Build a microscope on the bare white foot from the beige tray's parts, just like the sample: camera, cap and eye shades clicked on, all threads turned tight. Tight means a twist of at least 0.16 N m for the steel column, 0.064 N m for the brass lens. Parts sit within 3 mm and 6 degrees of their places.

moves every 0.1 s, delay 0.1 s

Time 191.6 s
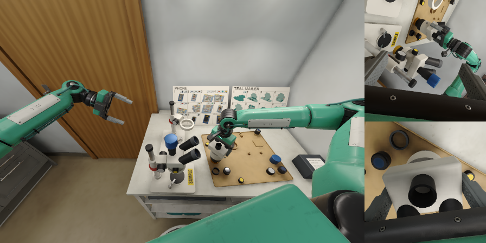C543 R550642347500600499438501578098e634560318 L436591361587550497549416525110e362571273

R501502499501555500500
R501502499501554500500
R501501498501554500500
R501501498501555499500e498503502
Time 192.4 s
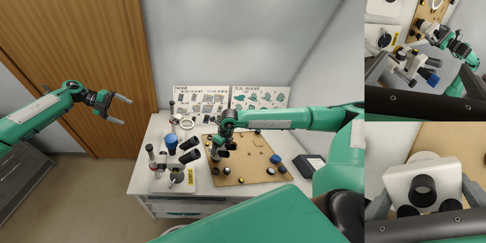C543 R550641346499600500580501561098e635562317 L436591361587550497549416525110e362571272

R500501498500554500500
R500501499500554499500e497501504
R500501498500553500500
R500501498500553500500
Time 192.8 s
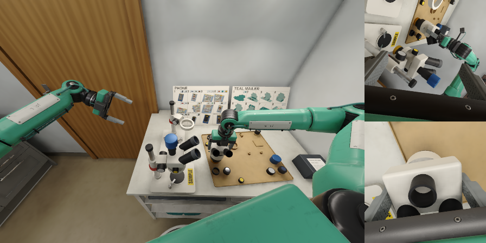C543 R550641346499600500599501485098e635562317 L436591361587550497549416525110e362571272

R500501498500554500500
R500501499500554500500e498501503
R500501500501553500500
R500501499500544500500
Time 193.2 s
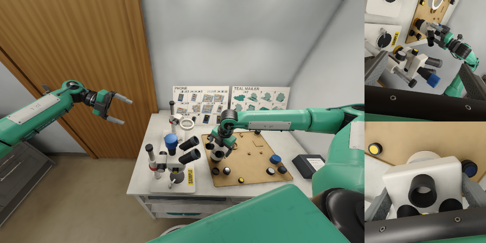C543 R550641346499600500559501419098e635563317 L436591361587550497549416525110e362571273

R500501499501531500500
R501501499501517500500
hold
R500501499500501500500
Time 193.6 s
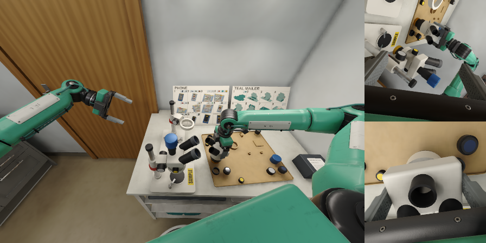C543 R550641346500600501515501401098e635563317 L436591361587550497549416525110e362571273

hold
Re497496504 Le502496501
R500497499
R500493499
